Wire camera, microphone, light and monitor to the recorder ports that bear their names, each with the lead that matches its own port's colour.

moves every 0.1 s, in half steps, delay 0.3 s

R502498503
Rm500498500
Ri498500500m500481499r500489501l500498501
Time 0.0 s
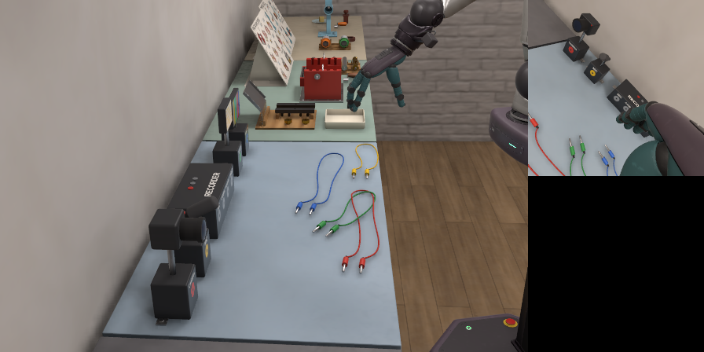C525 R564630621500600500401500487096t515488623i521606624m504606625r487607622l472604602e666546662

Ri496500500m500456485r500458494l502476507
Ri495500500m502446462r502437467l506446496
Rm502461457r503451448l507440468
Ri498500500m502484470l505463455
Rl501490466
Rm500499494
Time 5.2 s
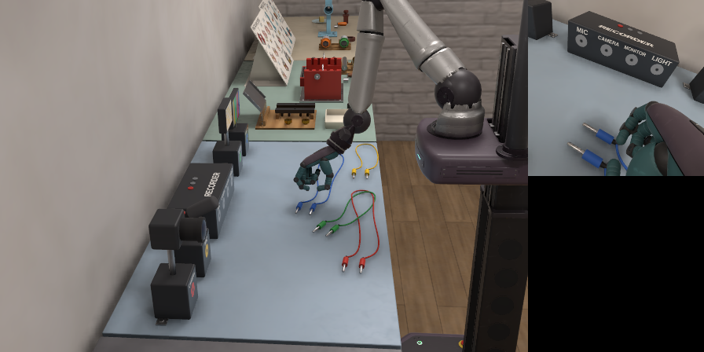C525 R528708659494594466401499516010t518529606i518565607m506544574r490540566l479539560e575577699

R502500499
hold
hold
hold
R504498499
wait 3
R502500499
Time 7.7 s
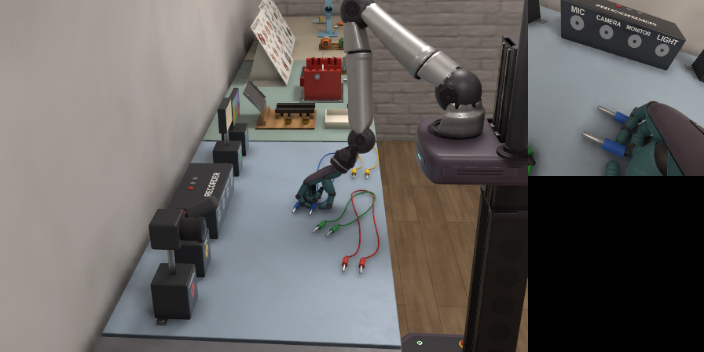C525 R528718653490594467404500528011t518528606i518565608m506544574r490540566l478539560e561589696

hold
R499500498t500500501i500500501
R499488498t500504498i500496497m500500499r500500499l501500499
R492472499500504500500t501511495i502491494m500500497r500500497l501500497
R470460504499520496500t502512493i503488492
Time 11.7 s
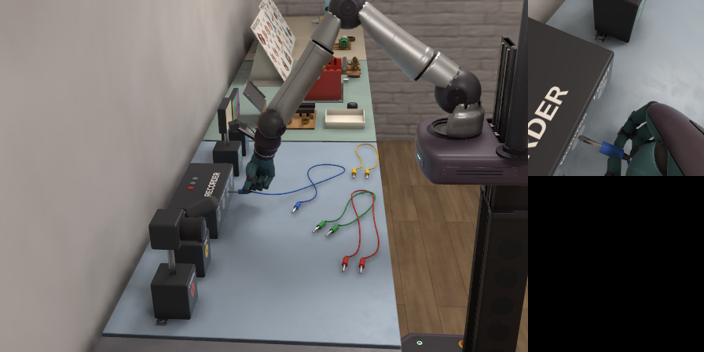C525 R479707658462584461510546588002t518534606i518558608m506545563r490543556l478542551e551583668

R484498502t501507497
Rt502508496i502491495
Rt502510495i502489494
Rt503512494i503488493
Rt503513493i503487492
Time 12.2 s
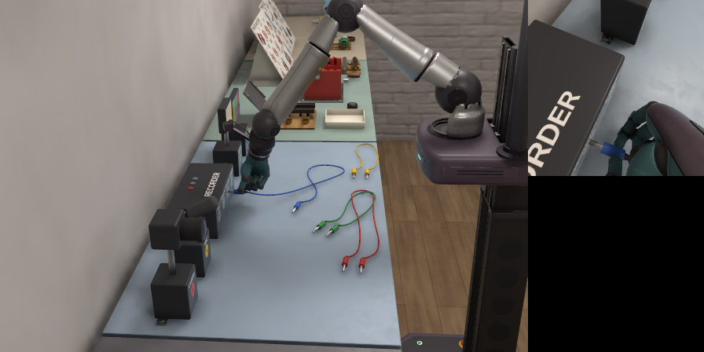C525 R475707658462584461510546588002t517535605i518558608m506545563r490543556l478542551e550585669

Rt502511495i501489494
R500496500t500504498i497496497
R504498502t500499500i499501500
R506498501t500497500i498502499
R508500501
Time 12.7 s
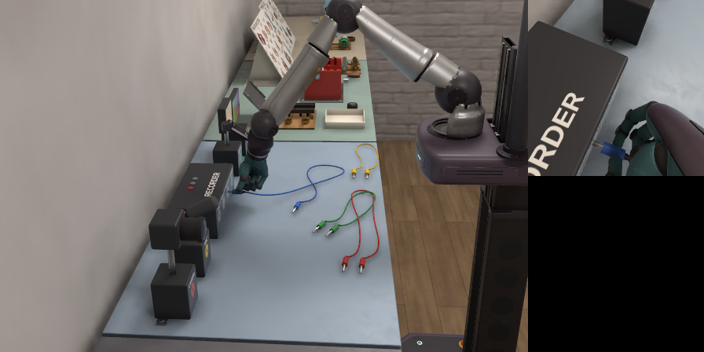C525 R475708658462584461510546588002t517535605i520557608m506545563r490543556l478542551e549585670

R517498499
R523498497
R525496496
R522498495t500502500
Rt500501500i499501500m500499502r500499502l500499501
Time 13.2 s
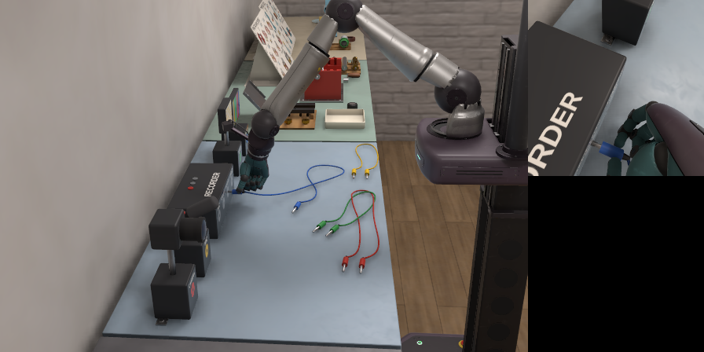C525 R476707658462584461510546588006t517532605i519560607m506545563r490543556l478542551e550585669

Rt500501501i499501501m500499506r500498504l500498504
Rt500500501i499501501r500497505l501497504
R504498502m500500506r500499506l501499505
Rm500500506
Rr500501503l500500503
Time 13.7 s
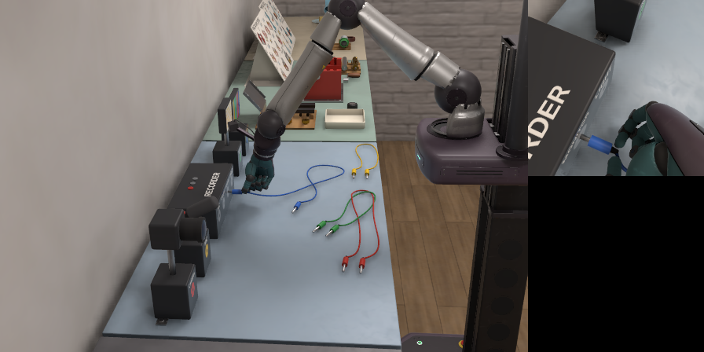C525 R479707658461584461510546588005t518533606i518560607m506544565r490542558l478541552e551583668

Rr500500502
Rt500505500i501495500m500500502r500499503l500499502
R503498500m500500501r500499502
Ri501495500
R500498503
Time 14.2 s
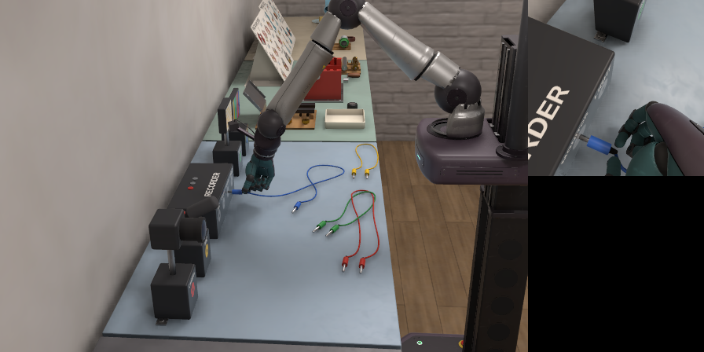C525 R479707658462584461510546588005t518533606i518561608m506544573r490541564l478539558e551582669

R498500501i500500499
Rt500501498i500496498
R497500500t501507495i501491495m500500498r500500498l501501498
R497500502t502513492i503486492m500500497r500500497
R494498502t502515491i503485491m500500497r500500497l501501497
R491496502m500500497r500500497
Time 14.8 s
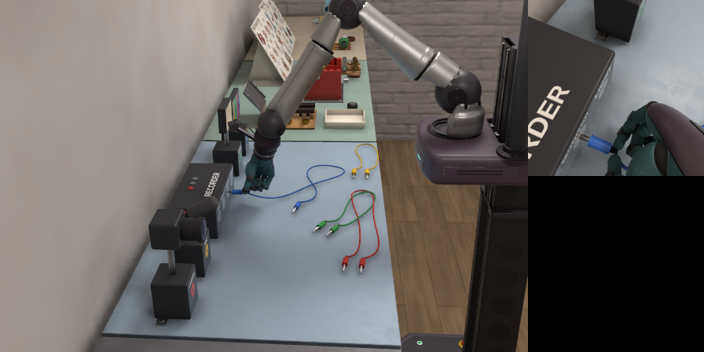C525 R479707658462584461510546588000t517535607i519557608m506543574r490540566l478539559e551583669

R483494501m500500497r500500497l501500498
R476494501m500500497r500500497l500500498
R468492502m500500497r500500497l500500498
R464492503500500503500m500500497l500500498
R464492503m500500497r500501497l500501498
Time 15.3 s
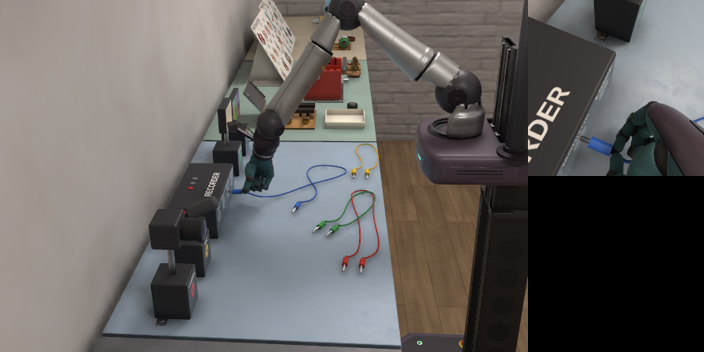C525 R479708658462584461510546588000t516538605i519553606m507543569r490540562l479540556e551584669

R467492503i502486492m500500497l500501498
R471490502m500501498
Rm500501498r500501499l500501499
Rt503514493i502486492m500501499
Rr499501499
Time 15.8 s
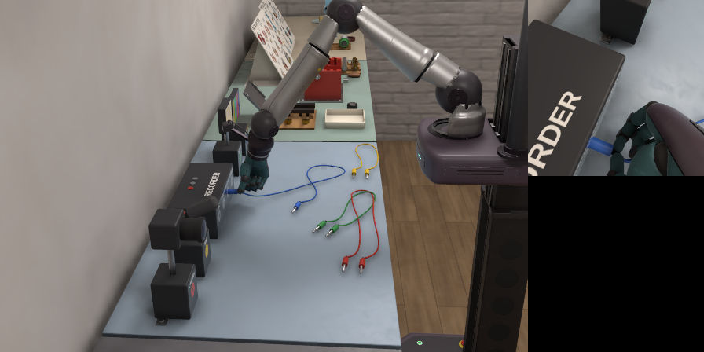C525 R475708658462584461511546588000t516538605i519553606m507544565r490541557l478541552e549586670

Rr499501499
hold
R478492502t503512493i502488493m500500501r500501500
R496494501t503503498i501497497m500499505r500499504l501499503e505490493
R504496499t502494501i499508500m500499509r500498508l501497505
R506496501t501491502i498512501m500501507l500498504
R511490504t501491501i497512501m500500506r500500504
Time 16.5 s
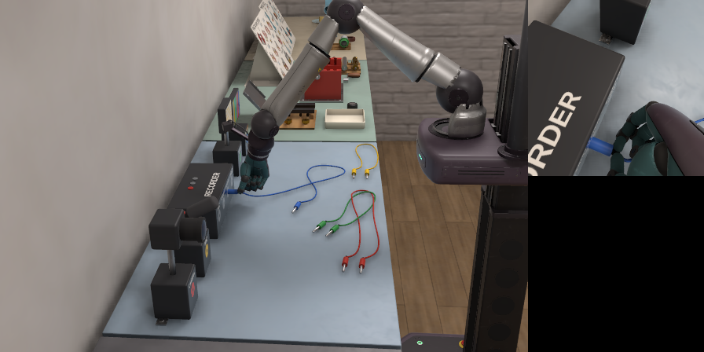C525 R475708658461584461511546588000t516538605i519553607m507545563r490542556l478542551e549586670

R522480508i499507501r500500502l500500502
R539468507503488500500t500498500i500501500r500500502
R557462508510470500500
R567466503516452500500t500501500r500500501l501500502
R567478503520442502500
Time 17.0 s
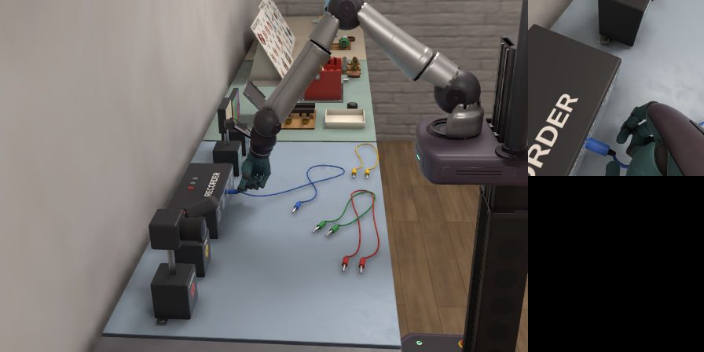C525 R477705659461583461510546588013t517528606i517567608m507544574r490540565l478539557e551583669

R560490501521436504500
R555500502522432505500
R552504502521434507500
R551508503518442506500e512488498
R545510502515448506500e516500549
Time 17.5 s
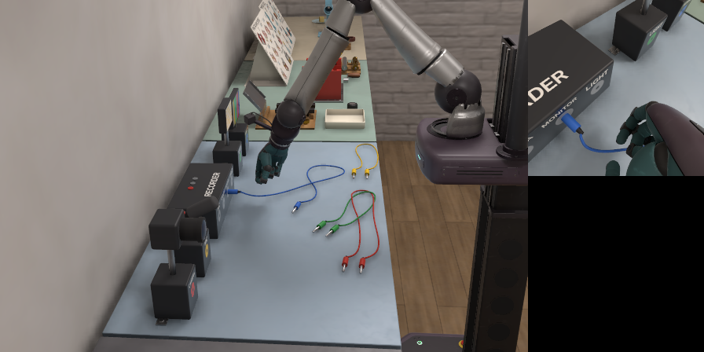C525 R491700660475588460474534590012t517528607i517566608m507544574r490540566l479539559e559573667

R543512506513446510500
R545514508514440514500
R548514505514434517500
R549514504513430520500
R552518505512432521500
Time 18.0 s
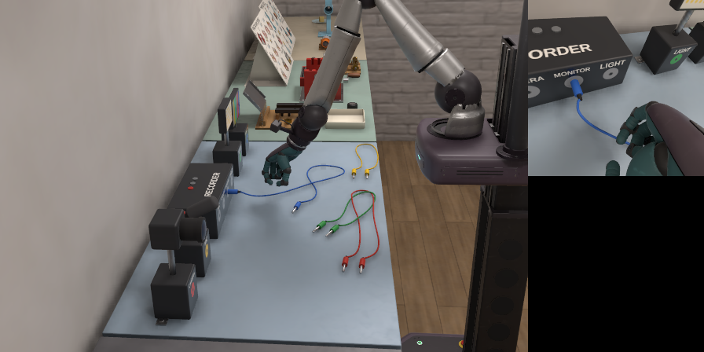C525 R502703661487592463436521574012t517528607i517566608m507544574r490540566l479539559e563570671

R558520505509436521500
R558520505507450518500
R552518505503468513500
R537512501501484507500
R520506499
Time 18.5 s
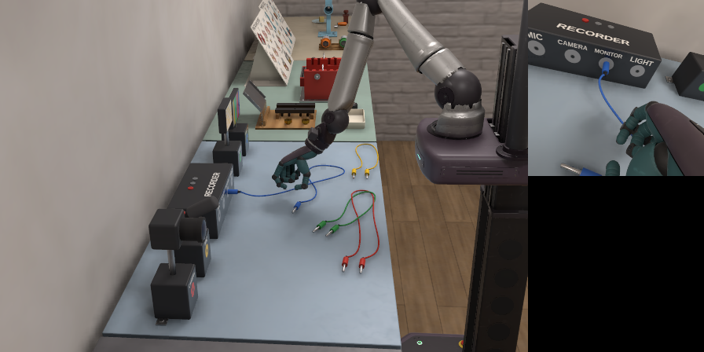C525 R513707662492594467406504535012t517528607i517566608m507544574r490540566l479539559e572580699

hold
hold
R503500500
hold
R499500496500502500500
R496504488500506500500
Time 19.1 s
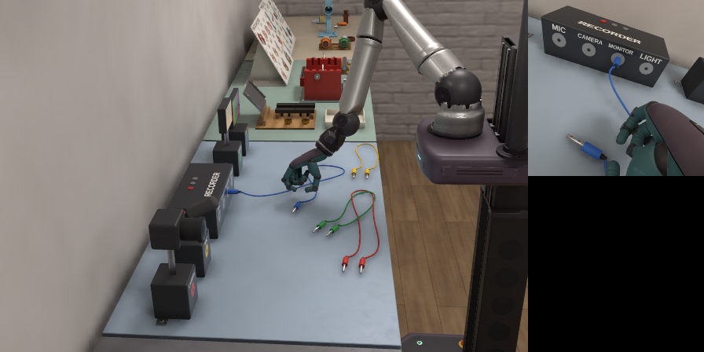C525 R519710663491594467403500525012t517528606i517566608m507544574r490540566l479539559e579586710

R491512476500512500500
R489522467500518500500
R491530469500518500500
R494536479
R499534493
R502530499
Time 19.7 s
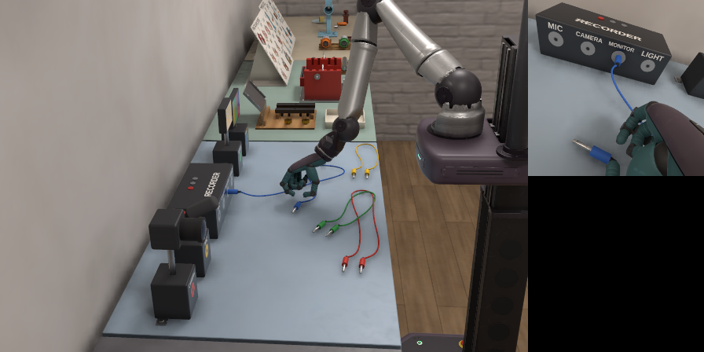C525 R517712659489594467405500532012t517528606i517566608m507544574r490540566l479539559e574588707

R502518499
R502508499e498514507
hold
hold
hold
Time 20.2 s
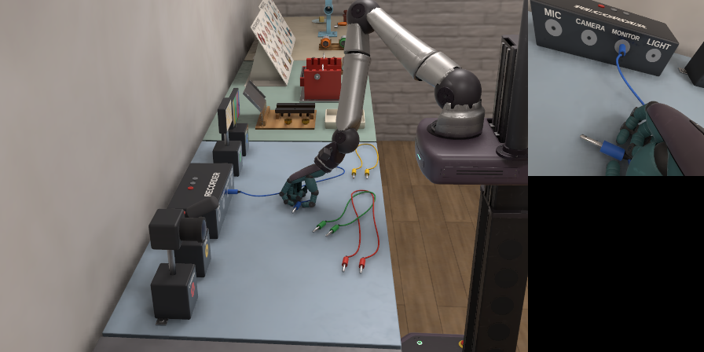C525 R516718657488594468406500535012t517528606i517566608m507544574r490540566l479539559e567595707

R502502499t500504500i500495500
R500502497
Ri501495500
R499502496t500502501i501495501
Rt500502501
R500500497t500502501i500495501
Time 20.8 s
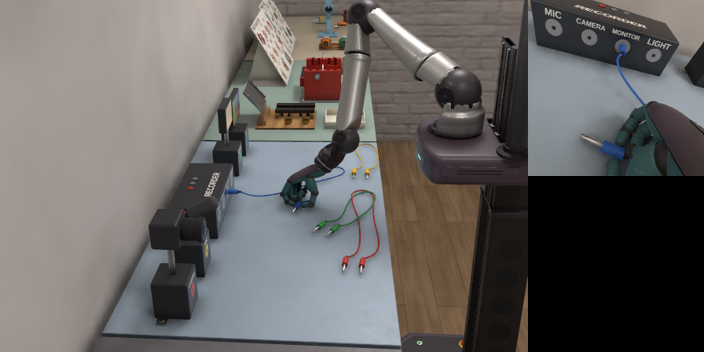C525 R516718657488594468406500535007t518531606i518562607m507544574r490540566l479539559e567595707

R502488499t500504498i500495497m500500499r500500499
R502474506t501510494i502490493m500500497r500500497l500500498
R496454534500502500500t502513492i503488491
R492442567500508500500t501508496i501493496m500500497r500500497l501500497
R487442605499522496500t501504498i501496498m500500497r500500497
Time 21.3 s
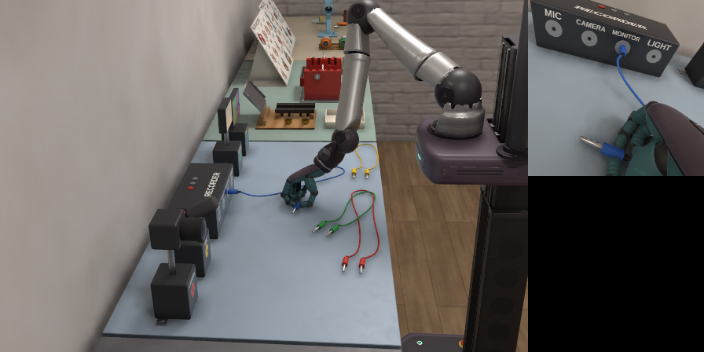C525 R516718657488594468406500535003t517533607i518558609m507544574r490540566l479539559e567595707

R482452629497536492500t500504498m500500497l501501498
R480464639493550488500i501495497m500500497r500500497l500500498
R482476637489558486500i501494497m500500497l500500498
R482484632488562484500m500500497r500501497l500500498
R484492631485564484500t500505497i501492496m500500497l500501498
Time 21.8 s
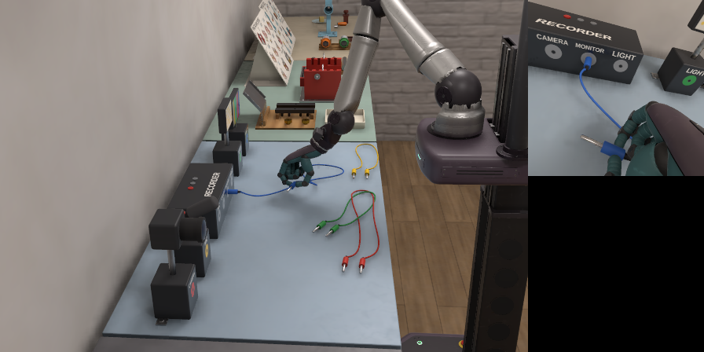C525 R513708672486594469411502545002t518534605i519558607m507544569r490540561l479539555e578582706

R482496629482564484500t501507496i502491495r500501498
R482500629480564485500t501509495i502489494m500501498r500501498l500501499
R480502629478564489500t501510494i502488493l500501499
R480502629477564490500t501512494i503487492r500501499
R479502631477564493500i503486492r499501499l500501499
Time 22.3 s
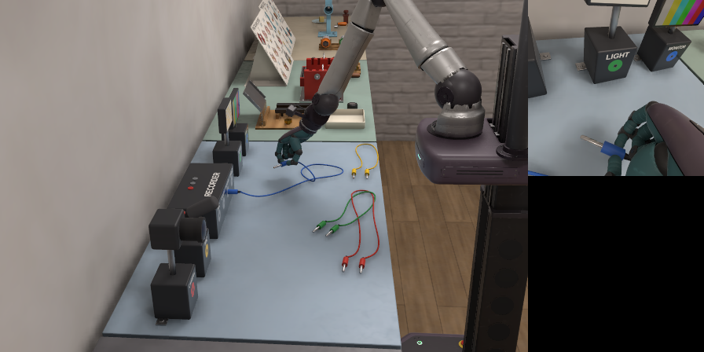C525 R509705702482592466442518579002t518535605i518558607m507544564r490541558l479540552e576574696

R481500633478562495500t501515493i503484491r499501499
R480502639479558496500t501513494i503486493
R477504641482550497500t502514493i503485492r500501500
R472508629486534498500t502515492i503484490
R467510606493520501500
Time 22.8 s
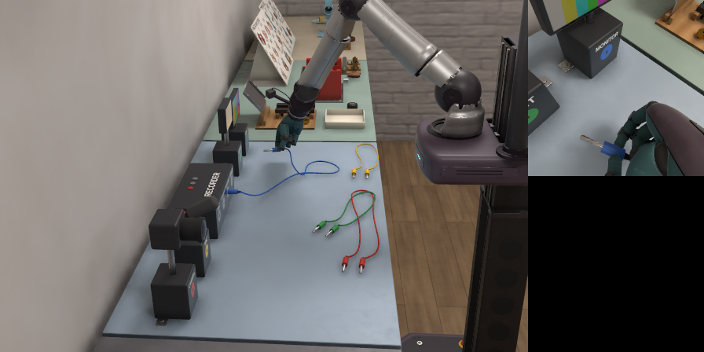C525 R503706730471587460486537592001t518535605i519557607m507545563r490542556l478542551e557582681

R465508569
R466506535500504500500t502514493i503486491
R477502510t501509496i501490495m500501499r500500499
Rt501506497i502493496
hold
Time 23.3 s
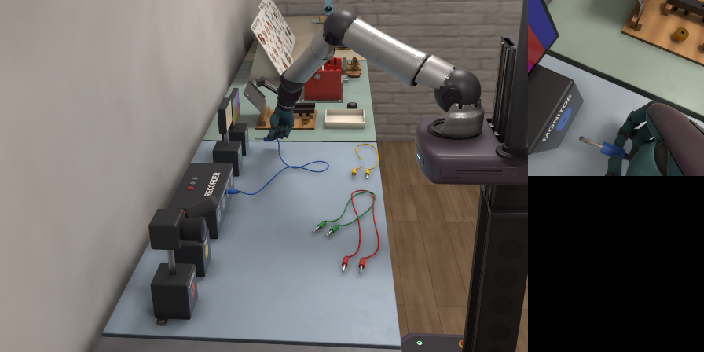C525 R496707756462583460509547588001t518535605i519557608m507545563r490543556l478542551e549600688

R502498499501500502500
hold
hold
R497500502
R492502506
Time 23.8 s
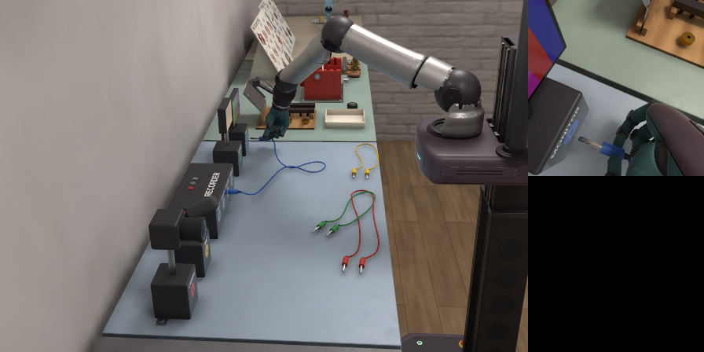C525 R493708758462583460510546588002t518534606i520558608m507546562r490543555l478542551e548603688

R489502506
R488500504
R486496501
R484496500
R482494497
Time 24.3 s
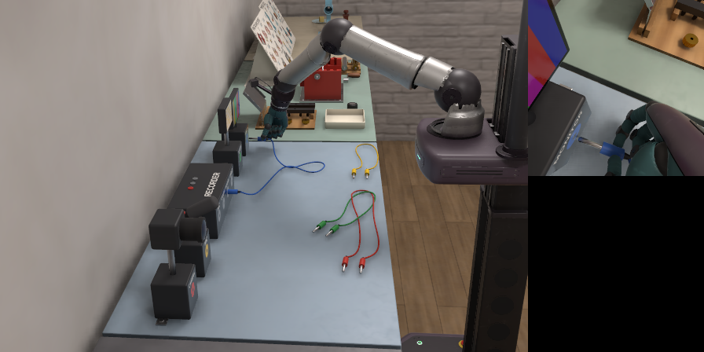C525 R491708759461583461510546588002t518534606i520558608m507546562r490543555l478542551e548604689

R480494498
R480494498e489518493
R480496501
Rt502508497i501490495m500499501
R486496498t502510496i501489494
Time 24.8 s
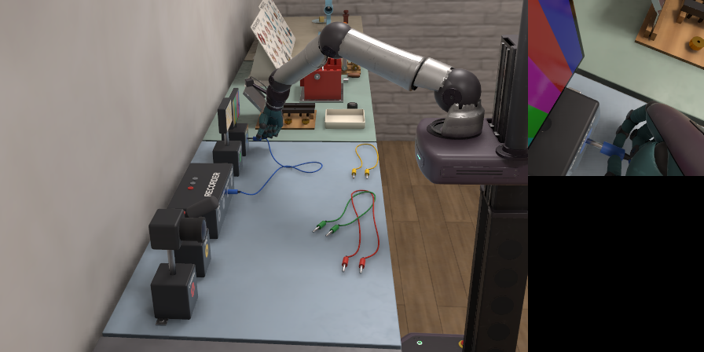C525 R487708759462583461510546588002t518534606i520558608m507546562r490543555l478542551e547607689

Rt503511495i501487493
R493498498t504513493i502486491
Rt504515492i502485490
R493498498t504516492i503484490
R490498497
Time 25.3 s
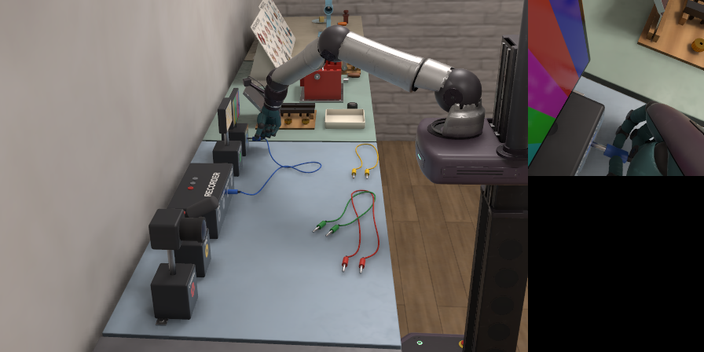C525 R486708759462583461510546588002t516535606i520557608m507545563r490543555l478542551e546609688

R486498498
R483498498
R484500500
hold
hold
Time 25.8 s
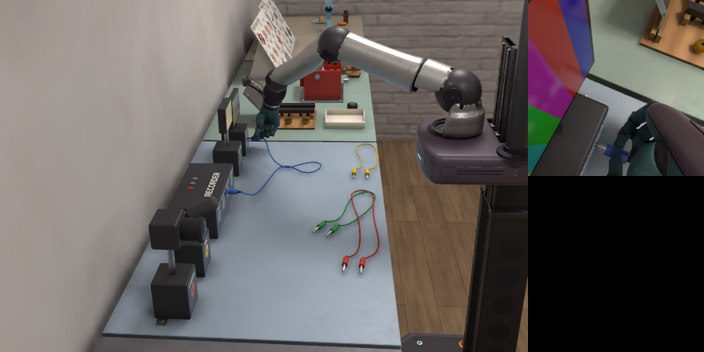C525 R484707759461583461510546588001t516535606i518557608m507545563r490543555l478542551e546609688

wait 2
R496498498t504512494i503488493
R502498499t502504498i501496498
R504498499t500499500i500501500
R507498499t500497501i500503500
R518500496t500497500
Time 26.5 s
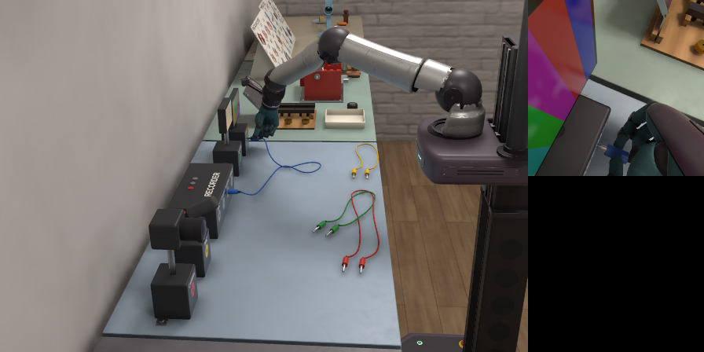C525 R484707759461583461510546588001t516535606i518557608m507545563r490543555l478542551e545610688

R528498493i500501500
R532498492
R528496493i500501500m500500501r500499501l500500501
R519498495t500502500m500499502r500499502
R510498497t501502500m500499505r500499504l501498503
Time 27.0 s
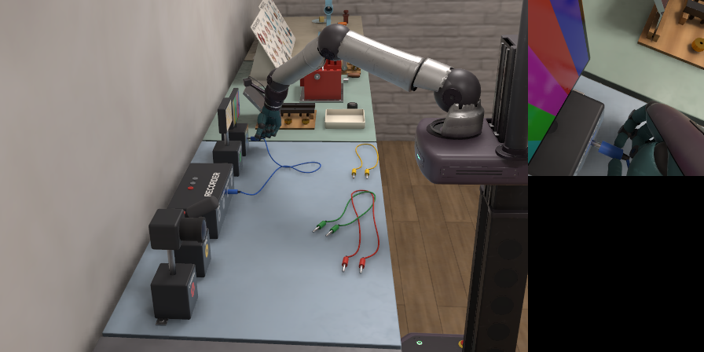C525 R487707759461583461510546588006t516531606i518560608m507545563r490543555l478542551e546608688

Rm500499507r500499503l500499503
Rm500500506r500499506l501498505
Rt501500500m500500505r500499505l500499503
Rm499500504r500499504
Rr500500502l500500502
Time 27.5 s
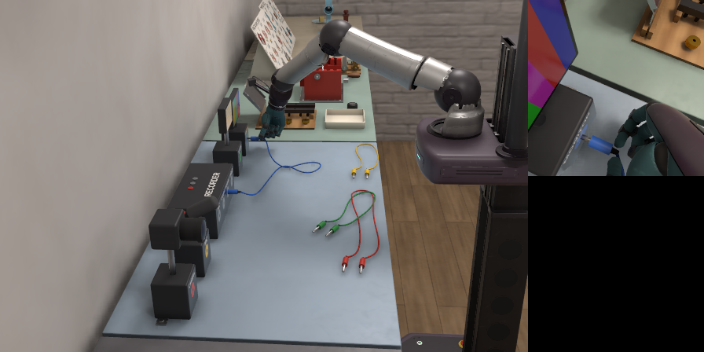C525 R490707758461583461510546588005t517533606i518561608m507543569r490541559l478540554e547605688

Rr500500502l501500502
Rt499505500i500495500r500500502l501500503
R503496500
Ri500495500
R500498500i500499500
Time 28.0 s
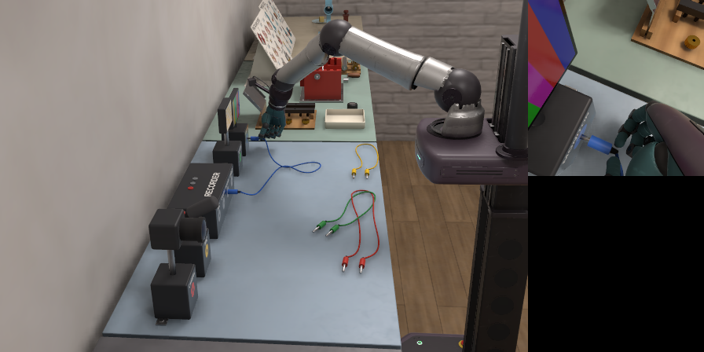C525 R490707758461583461510546588005t518533606i518561608m506543574r490540565l478539558e547605688

hold
R499500498t500499499i500498499
R497500500t501505496i502492496m500500499r500500498l500500499
Rt502511493i503487492m500500497r500500497l500500497
R494498499t502515491i503484490r500500497l501500497
R489496499m500500497r500500497
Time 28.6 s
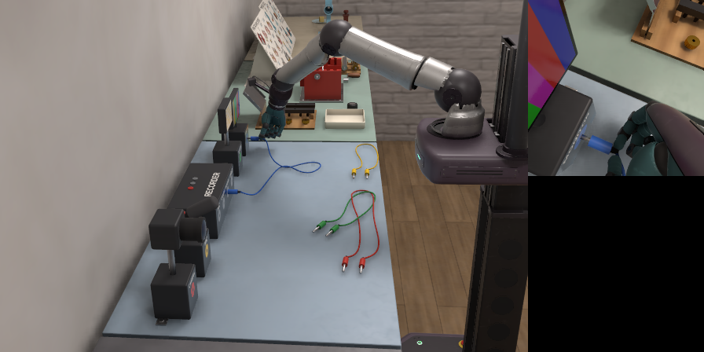C525 R490707758461583461510546588001t517534607i518557609m506543574r490540566l479539560e547605688

R483494498i503487493m500500497r500500497l501501498
R476492499t502514493m500500497r500500497l500500498
R469492499t503514493m500500497r500500497l500500498
R460492498i503487492m500500497r500500497l500500498
R456490499m500500497l500501498
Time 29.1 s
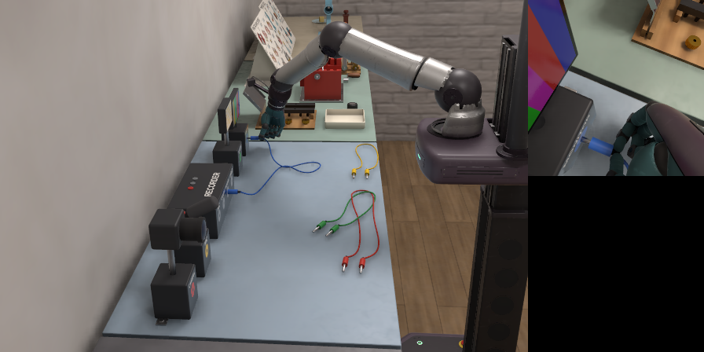C525 R489708759462584461510546588000t516537605i519553606m506543569r490540561l479540556e547606688

R457492501t503515492m500500497r500501498l500501498
R469492499m500501498l500501498
R469490499i503487492r500501499
Rm500501499r499501499l500501499
Rm500501499
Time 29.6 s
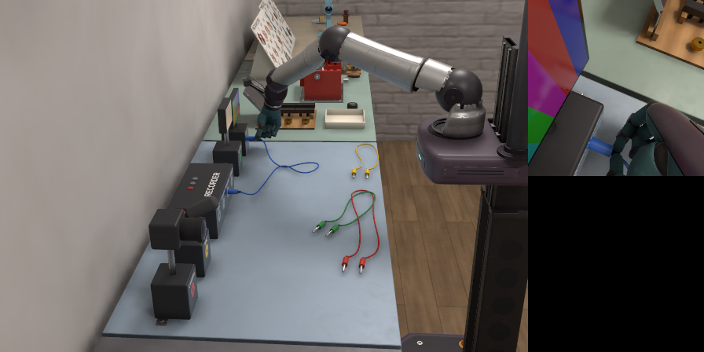C525 R486708759462584461511546588000t516537605i519552607m506543564r490541558l479541552e546609688

hold
Rr500502499
R478492497t503513493i502489493m500500501r500501500
R495494497t502505497i501498498m500500502r500500502l501499503
R502494496t501495500i499509500m500499506r500498507l501497505
R505494496t501491502i498512501m500497509r500498508l500498504
R509490498t501491502i498512501m500499508
R517484499t500495501m500500505r500499503l500500502
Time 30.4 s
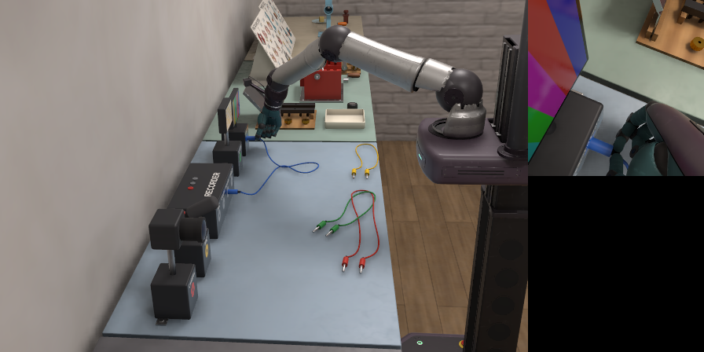C525 R486708759461583461511546588000t517537605i520553607m506545564r490542557l478541552e546609688

R532474482i500502500r500500502
R545470451t500500499i500499500
R553474412502496499500l501500502
R556484381504492499500e515408429
R557490366507484499500e522410429
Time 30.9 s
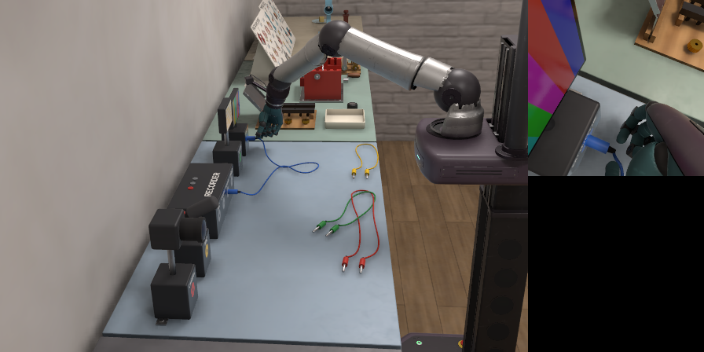C525 R488705758461583461510546588013t517528607i518567607m506543574r490540565l478539557e547604688

R556494358510478500500l500500501e531412437
R556496358514472499500e544414452
R558496357517468499500e556418471
R558496357518462501500e569426496
R558496357518460501500
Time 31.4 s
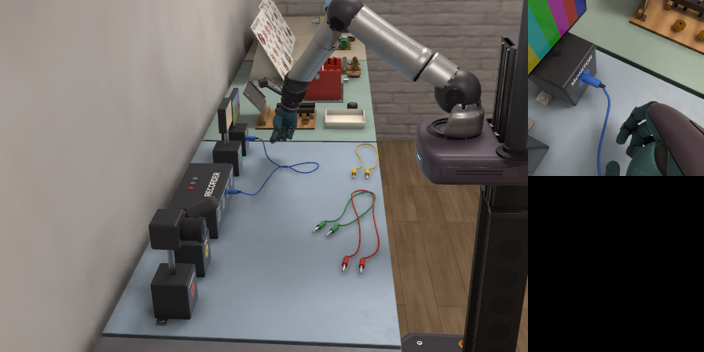C525 R500702734464585461503543590012t518528606i518566607m506543574r490540566l479539559e552584674

R556498358518460503500
R554496360519462505500
R554494360519462508500e549476530
R553492358519460508500e525484506
R552496356517460509500e504494492
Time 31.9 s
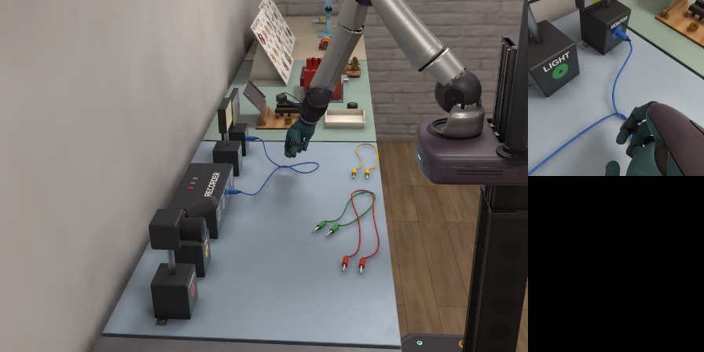C525 R513702703474590465477529593012t518528606i518566607m506543574r490540566l479539560e567568674

R553500358516460510500e485504484
R553506358514460512500e463518476
R556512358514462512500e441532468
R554520360512466511500e420550454
R554528362510470510500e405568438
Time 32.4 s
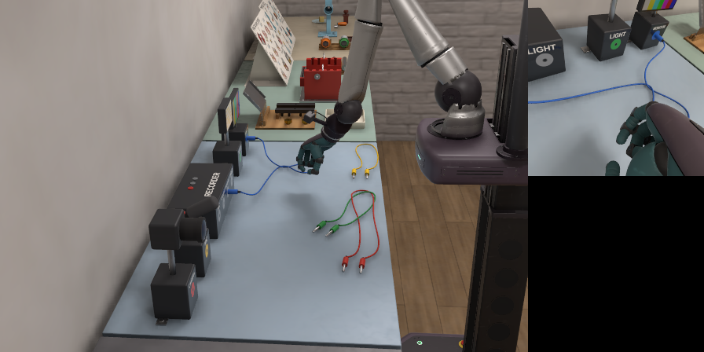C525 R525701672478593472449514585012t518528606i518566607m506543574r490540566l479539560e572565676

R551532368506478508500
R548532380505484506500
R540526402
R531518429501496502500
R519510459
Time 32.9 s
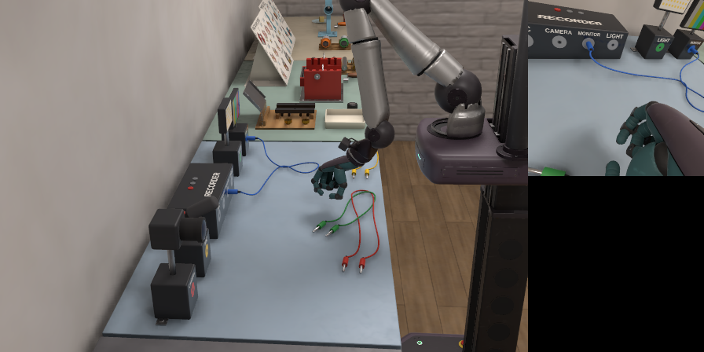C525 R536706642477594475429502571012t518528606i518566607m506543574r490540566l479539560e555576665

R509506483
R505502496
hold
hold
R498500494500496500500
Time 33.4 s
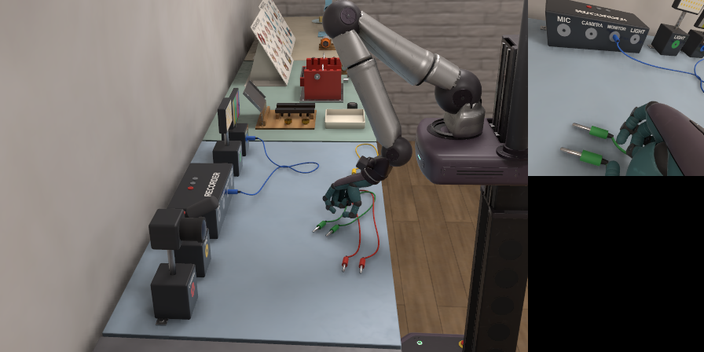C525 R542710627477594475426500568012t518528606i518566607m506543574r490540566l479539560e546586652

R494504487500490500500
R493512478500482500500
R493522475500478500500
R495532481500482500500
R497536490
R499532496
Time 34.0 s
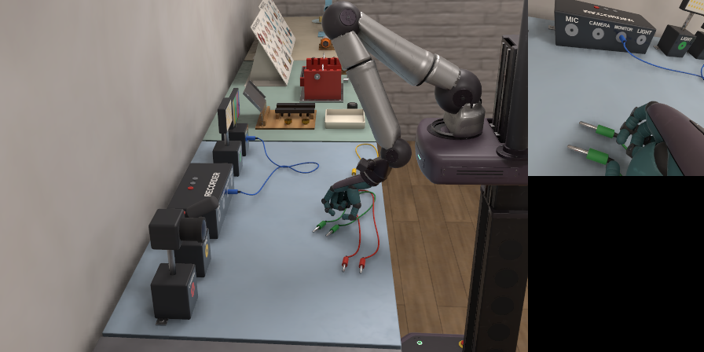C525 R541711625478594474423500564012t518528606i518566607m506543574r490540566l479539560e545587651

R500526500
hold
R501506502
hold
hold
